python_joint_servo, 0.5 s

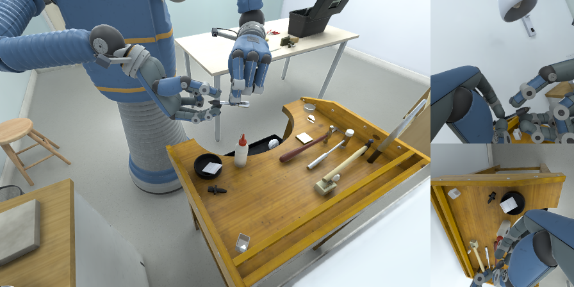R joints 77 3 98 88 68 44 8, 636 393 502, 21 98 0, 3 -1 -100, 25, tips 27 49 198, 42 101 200, 11 100 200, -18 65 107. L joints 144 17 -30 127 -51 68 24, 654 454 496, 54 -23 -81, -82 4 -57, 0, tips 30 -58 176, 33 -89 179, 11 -72 101, -19 -69 90. Torso joints 324. Camera 1115 358 826, -69 6 -72, 10 100 -1
right.servo_j([1.338, 0.057, 1.708, 1.541, 1.189, 0.762, 0.138])
right.gripper.move(0.025)
right.move_thumb(0.027, 0.049, 0.198)
right.move_index(0.042, 0.101, 0.200)
right.move_middle(0.011, 0.100, 0.200)
right.move_ring(-0.018, 0.065, 0.107)
left.servo_j([2.510, 0.305, -0.532, 2.215, -0.894, 1.179, 0.424])
left.gripper.move(0.000)
left.move_thumb(0.030, -0.058, 0.176)
left.move_index(0.033, -0.089, 0.179)
left.move_middle(0.011, -0.072, 0.101)
left.move_ring(-0.019, -0.069, 0.090)
torso.move(0.324)

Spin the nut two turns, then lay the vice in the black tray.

right.servo_j([1.168, -0.037, 2.000, 1.161, 1.969, 1.013, -0.038])
right.move_thumb(0.027, 0.049, 0.199)
right.move_index(0.042, 0.100, 0.200)
right.move_middle(0.011, 0.101, 0.199)
left.servo_j([2.509, 0.306, -0.533, 2.215, -0.895, 1.179, 0.425])
left.move_thumb(0.032, -0.067, 0.172)
left.move_index(0.035, -0.078, 0.172)
left.move_ring(-0.019, -0.068, 0.090)
